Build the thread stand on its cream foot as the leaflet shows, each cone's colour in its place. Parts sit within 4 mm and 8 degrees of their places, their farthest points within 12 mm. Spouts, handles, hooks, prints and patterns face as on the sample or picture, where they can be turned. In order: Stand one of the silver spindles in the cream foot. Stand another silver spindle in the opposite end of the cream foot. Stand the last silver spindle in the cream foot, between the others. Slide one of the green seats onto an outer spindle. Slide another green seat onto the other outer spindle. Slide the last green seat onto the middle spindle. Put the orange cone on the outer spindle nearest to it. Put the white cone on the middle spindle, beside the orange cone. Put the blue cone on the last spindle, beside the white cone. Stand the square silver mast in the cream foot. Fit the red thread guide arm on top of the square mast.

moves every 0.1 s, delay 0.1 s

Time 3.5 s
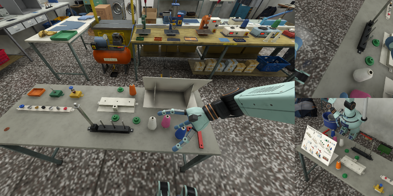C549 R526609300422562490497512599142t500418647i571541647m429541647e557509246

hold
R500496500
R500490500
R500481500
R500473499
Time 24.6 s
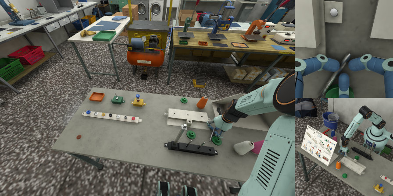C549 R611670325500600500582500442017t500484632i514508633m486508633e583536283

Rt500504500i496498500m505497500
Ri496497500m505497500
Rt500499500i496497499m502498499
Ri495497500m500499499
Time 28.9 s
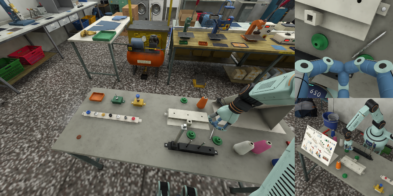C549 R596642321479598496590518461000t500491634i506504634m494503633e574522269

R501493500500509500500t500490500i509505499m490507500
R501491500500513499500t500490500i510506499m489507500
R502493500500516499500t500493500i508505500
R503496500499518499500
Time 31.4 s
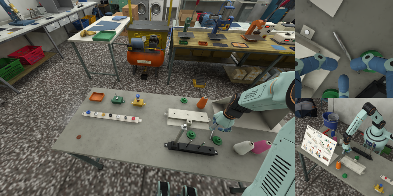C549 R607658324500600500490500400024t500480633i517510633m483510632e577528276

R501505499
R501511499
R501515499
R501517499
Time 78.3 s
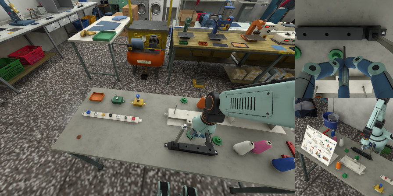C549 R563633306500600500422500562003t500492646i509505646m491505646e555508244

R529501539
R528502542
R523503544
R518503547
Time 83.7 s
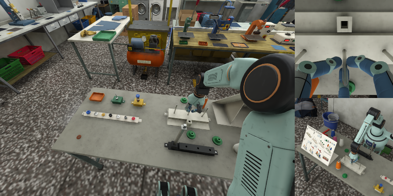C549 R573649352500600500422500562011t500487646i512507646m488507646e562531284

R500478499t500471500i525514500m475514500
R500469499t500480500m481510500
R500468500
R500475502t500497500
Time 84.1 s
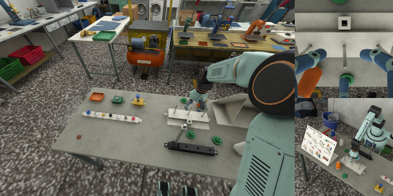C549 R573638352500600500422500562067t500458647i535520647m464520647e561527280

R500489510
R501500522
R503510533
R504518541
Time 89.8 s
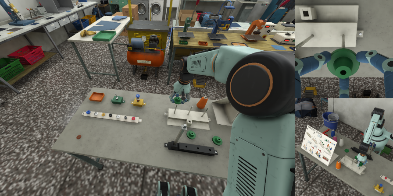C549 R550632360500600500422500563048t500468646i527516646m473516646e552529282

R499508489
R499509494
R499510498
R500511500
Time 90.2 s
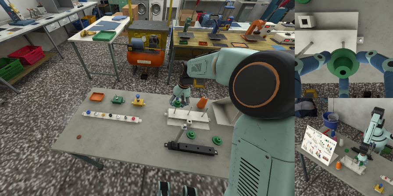C549 R549636356499600500423500563048t500467646i527516646m473516646e553528281

R500513500
R500519499
R500525498
R500531499
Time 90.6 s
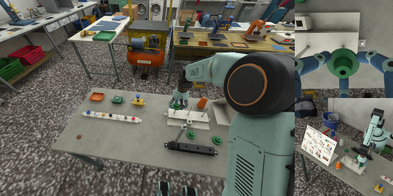C549 R549643356499600499423500563048t500467647i527516646m473516646e552530283

R500536499
R500531500
R500522501
R500515500
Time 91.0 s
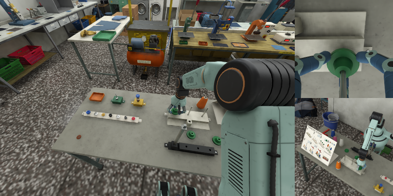C549 R549657355499600499423500563048t500467647i527516646m473516646e552535289

R500510500t500508498i491494497m509493497
R500505500t500503499i497498499m503498499
R500501500t500499500i501501500m499501500
Rt500497500i503502500m497502500
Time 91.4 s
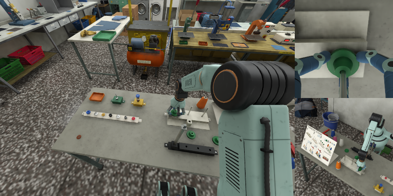C549 R549661355499600499423500563049t500467647i528516646m472516646e552538291

Rt500495500i504502500m496502500
Rt500494500i505503500m494503500
Rt500496500i504502500
Rt500499500m497502500
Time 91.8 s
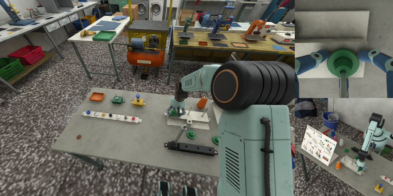C549 R549661355499600499423500563059t500461647i532519646m468518646e552538291

hold
hold
R500492500t500495500i505503500m496502500
R500483500
R500475500
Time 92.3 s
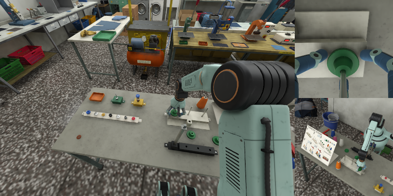C549 R549659355499600499423500563063t500460647i534520646m465520646e552537291

R501471499m498501500
R503476496
R506484491
R514491481
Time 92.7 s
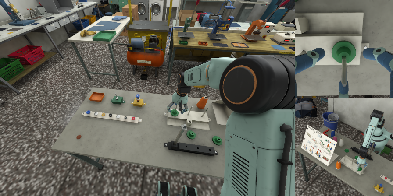C549 R550648355499600500423500563072t500456647i538522646m462522646e553532285

R522496470
R528500462
R530502459
R531503458
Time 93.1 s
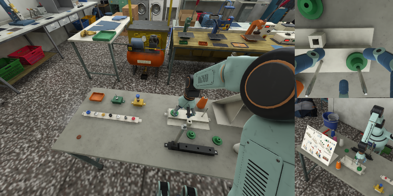C549 R558646343499600500423499563072t500456647i538522646m462522646e556525277

R532504458
R533505459
R535505461
R539504465500500499500
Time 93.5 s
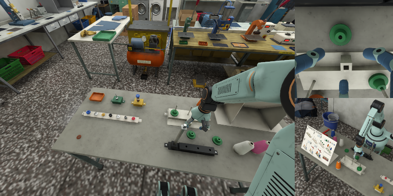C549 R572647324499600500423499563072t500456647i538522646m462522646e561519268

R542504470
R546504479
R550505486
R547508493
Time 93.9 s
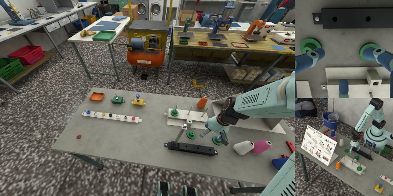C549 R593649310499600501423499563072t500456647i538522646m462522646e569517263

R540510496
R526512499500500498500
R513513499
R504508500
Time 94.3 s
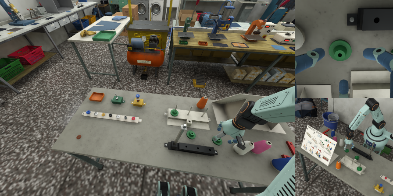C549 R607653308499600500423499563072t500456647i538522646m462522646e575521266

hold
hold
R500506501t500505500i496497500m504498500
R501513501500499500500
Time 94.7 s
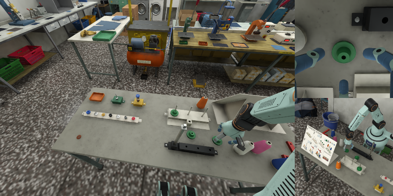C549 R608656308500600500423500563072t500456647i538522646m462522646e576522267

R501520501
R500523501t500504499i496498499m505497499
R500520501t500501500i500500501m501500500
R500515500i500500501
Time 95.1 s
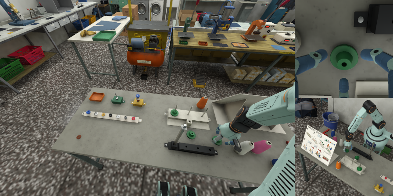C549 R609663308500600500422500563062t500461647i534520646m466520646e579526272

R500508500i500500501m499501501
hold
hold
Rt500505500i495498500m504497500
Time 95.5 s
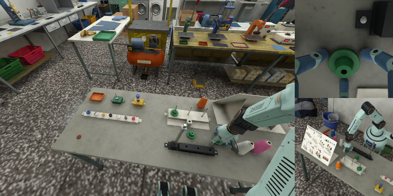C549 R609667309500600500422500563062t500461647i534519647m466520647e581528275

hold
Rt500505500m505497500
Rt500505500i495498500m505497500
Rt500505500i496498500m505497500
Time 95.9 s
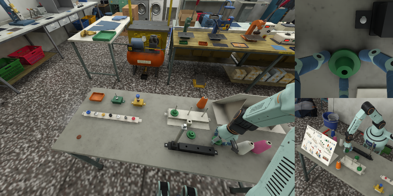C549 R609667309500600500422500563054t500466647i532518647m470517647e581528275

Rt500505500i496498500m505497500
Rt500502499i497498499m503498499
Rt500506498i491495498m509495497
Rt500510496i486492495m514492494
Rt500511496i485492495m515491494
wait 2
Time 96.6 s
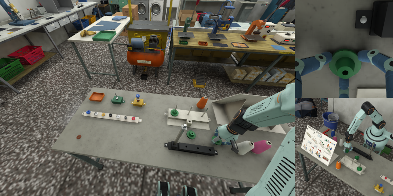C549 R609667309500600500422500563048t500470646i530517646m473516646e581528275

R500492500
R500482500500499500500
R500469499500498500500
R500459500500498500500
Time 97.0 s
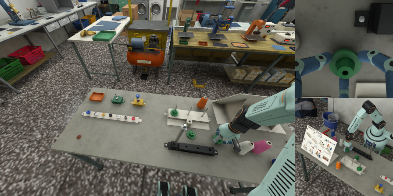C549 R609662308500600500421500562048t500470646i530517646m473516647e579526272

R499452503500497500500
R497451509499496500500
R494457522499496500500
R491467535500496500500
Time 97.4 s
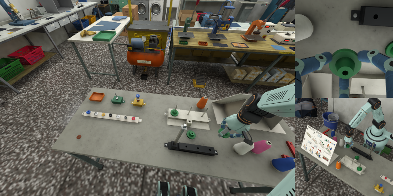C549 R608641312501600500418500558048t500470646i530517646m473516647e572517262

R489478546500496501500
R488487551500496501500
R487492554500496500500
R487495552501496500500
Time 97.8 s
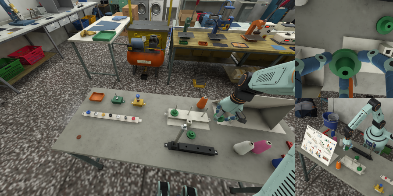C549 R603633332500600500415500553048t500470646i530517646m473516647e570519266

R488496549501497500500
R489497544501498500500
R491498533501498500500
R495498521
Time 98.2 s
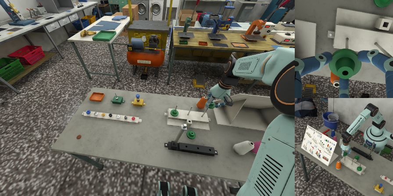C549 R598631352500600500413500549048t500470646i530517646m473516647e570527278

R498499510501499500500
hold
hold
hold
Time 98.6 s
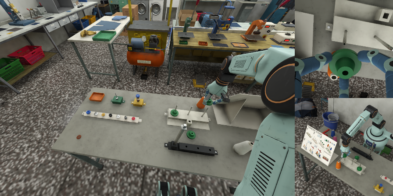C549 R597631356501600501412500548048t500470646i530517646m473516647e570530281

R501503494500500501500
R501507487
R501509484
R501509486i486494496
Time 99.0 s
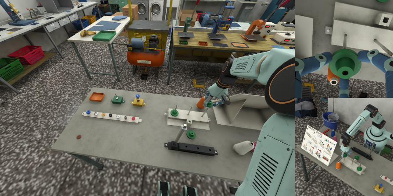C549 R597633353500600501412499548048t500470646i530517646m473516647e571529280

R501511492
R500511497
R500511499
R500511500
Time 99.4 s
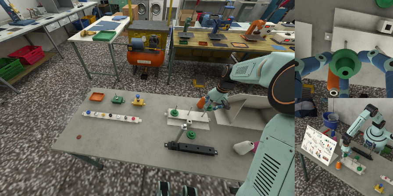C549 R598637349500600501412499548048t500470646i529517646m473516647e571528279

R498516498
R497523496
R498531497
R499536499
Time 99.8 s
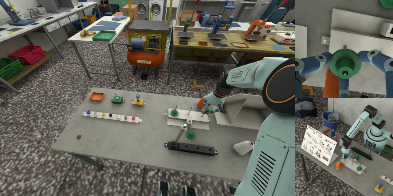C549 R597646349500600501412499548048t500470646i529517646m473516647e572531281

R500533500
R500526500
R500518500
R500510500t500508498i489495497m511493496
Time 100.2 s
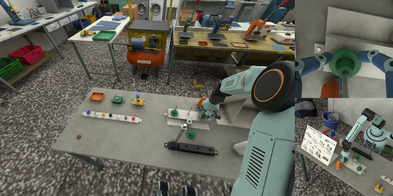C549 R597659348500600500412499548048t500470646i529517646m473516647e573537287

R500505500t500503499i496498499m504498499
Rt500499500i501501500m499501500
Rt500497500i503502500m497502500
Rt500495500i504503500m496503500
Rt500492500i506504500m493504500
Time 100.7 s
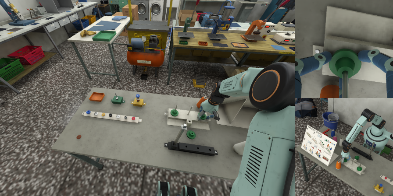C549 R597661348500600501412499548051t500468646i531518646m471517647e574538288

Rt500491500i507504501m493504500
Rt500492500i507504501m494503500
Rm497501500
Rt500500501i505503501m501500500
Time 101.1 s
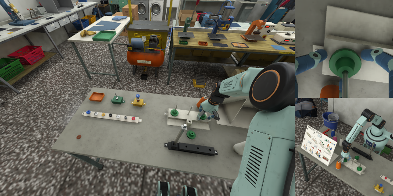C549 R597661348500600501412499548065t500459646i535520646m465520646e574538288

Rt500502500i505503501m502499500
Rt500503500
Rt500502500
R500500500t500497500i508504501m497502500
R500493500i509504501m496502500
R500484499t500496500i508504501
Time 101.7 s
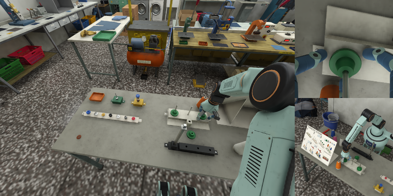C549 R597661348499600501412499548067t500460646i538522646m465520646e574538288

R500475499500498500500i498499500m498501500
R499471499500495500500i494497499
R497475496500493500500
R493484492500491500500
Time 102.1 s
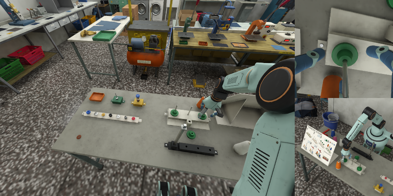C549 R597651348500600501411499545075t500456646i542524647m462522646e572533284

R485493483500487500500i498499500
R478498474500484500500
R473502468500483500500
R471505466499482500500
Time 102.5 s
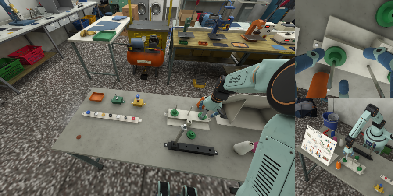C549 R591647341499600501404499527072t500456646i539522646m462522646e569527277

R470508466499482500500
R470509466500481500500
R474511470500482500500
R479513475499484500500
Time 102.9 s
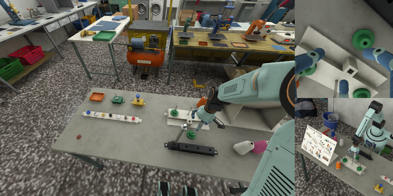C549 R578650326500600501400500500072t500456646i538522646m462522646e563520270

R486513484499489500500
R493512492500493500500
R498507497500496500500
hold
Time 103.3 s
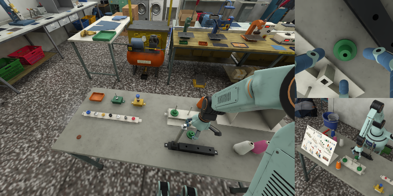C549 R571655318500600501402500482072t500456646i538522646m462522646e561520269

hold
hold
R500507500t500501500i498499500m502499500
R500514500t500505499i493496499m507496499
